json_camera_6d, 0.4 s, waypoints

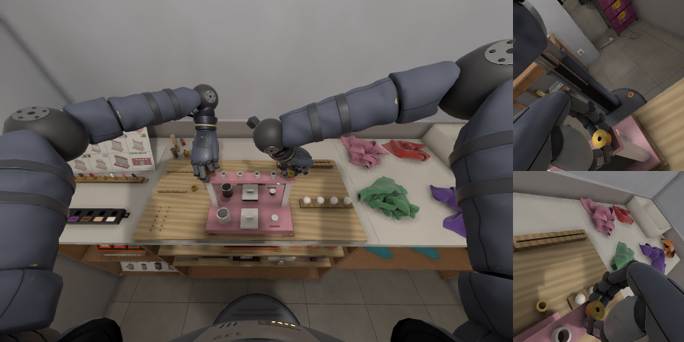R 109 7 550, 0 67 74, 85 -39 36, 17, tips 15 30 124, 24 63 125, 6 63 125, -10 43 56, -22 42 51. L -162 7 549, 0 67 74, 4 -74 67, 17, tips 15 -31 124, 24 -62 125, 6 -63 125, -10 -43 56, -22 -42 51. Base. Head 0 48. Camera 1455, 0 -67 -74
{"right": {"position": [0.109, 0.007, 0.550], "rotation": [-0.534, -0.628, 0.566, 0.846, -0.395, 0.359], "gripper": 0.017, "thumb": [0.015, 0.030, 0.124], "index": [0.024, 0.063, 0.125], "middle": [0.006, 0.063, 0.125], "ring": [-0.010, 0.043, 0.056], "little": [-0.022, 0.042, 0.051]}, "left": {"position": [-0.162, 0.007, 0.549], "rotation": [-0.999, -0.026, 0.024, 0.036, -0.741, 0.670], "gripper": 0.017, "thumb": [0.015, -0.031, 0.124], "index": [0.024, -0.062, 0.125], "middle": [0.006, -0.063, 0.125], "ring": [-0.010, -0.043, 0.056], "little": [-0.022, -0.042, 0.051]}, "base": [0.000, 0.000, 0.000], "head": [0.001, 0.837]}

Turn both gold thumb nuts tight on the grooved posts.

{"right": {"position": [0.109, 0.006, 0.548], "rotation": [-0.534, -0.629, 0.566, 0.846, -0.395, 0.359], "gripper": 0.016, "thumb": [0.015, 0.030, 0.124], "index": [0.023, 0.063, 0.125], "middle": [0.006, 0.063, 0.126], "ring": [-0.010, 0.043, 0.056], "little": [-0.022, 0.042, 0.051]}, "left": {"position": [-0.162, 0.007, 0.548], "rotation": [-0.999, -0.026, 0.024, 0.035, -0.742, 0.669], "gripper": 0.003, "thumb": [0.015, -0.032, 0.124], "index": [0.024, -0.061, 0.125], "middle": [0.006, -0.063, 0.125], "ring": [-0.011, -0.044, 0.055], "little": [-0.021, -0.042, 0.051]}, "base": [0.000, 0.000, 0.000], "head": [0.001, 0.837]}
